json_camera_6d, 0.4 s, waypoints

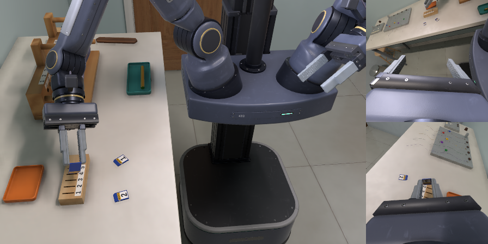R -233 79 740, 16 96 -25, -89 3 -46, 23. L 290 -92 757, -74 66 14, -8 -30 95, 110. Camera 1437, 1 -75 -66
{"right": {"position": [-0.233, 0.079, 0.740], "rotation": [0.434, -0.294, -0.852, -0.886, 0.033, -0.462], "gripper": 0.023}, "left": {"position": [0.290, -0.092, 0.757], "rotation": [-0.666, -0.694, -0.273, -0.080, -0.298, 0.951], "gripper": 0.110}}

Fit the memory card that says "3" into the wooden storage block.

{"right": {"position": [-0.246, 0.082, 0.749], "rotation": [0.110, -0.286, -0.952, -0.990, 0.053, -0.130], "gripper": 0.013}, "left": {"position": [0.290, -0.091, 0.756], "rotation": [-0.665, -0.695, -0.273, -0.080, -0.297, 0.952], "gripper": 0.110}}
